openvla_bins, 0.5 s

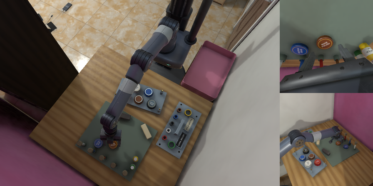R -159 296 1023, -4 72 69, 100 6 -1, 72. Base. Camera 1116, 1 -34 -94

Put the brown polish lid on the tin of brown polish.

128 136 148 128 128 128 167 128 128 128
